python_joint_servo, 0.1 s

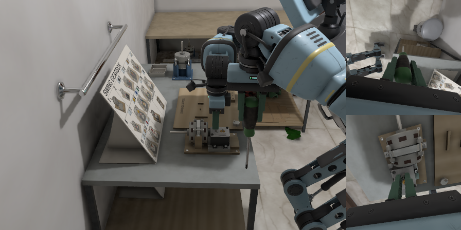R joints 127 3 -87 85 -88 93 85, 489 58 91, 0 0 -100, -6 -100 0, 9. L joints 162 62 -94 103 116 -114 127, 440 349 299, -1 0 -100, 99 -16 -1, 31. Torso joints 289. Base. Camera 596 1053 721, 3 -86 -51, -100 -2 -3
right.servo_j([2.220, 0.060, -1.522, 1.490, -1.530, 1.626, 1.492])
right.gripper.move(0.009)
left.servo_j([2.823, 1.074, -1.642, 1.803, 2.018, -1.988, 2.224])
left.gripper.move(0.031)
torso.move(0.289)
base.move(0.000, 0.000, 0.000)

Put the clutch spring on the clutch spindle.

right.servo_j([2.212, 0.061, -1.527, 1.492, -1.538, 1.619, 1.493])
right.gripper.move(0.007)
left.gripper.move(0.000)
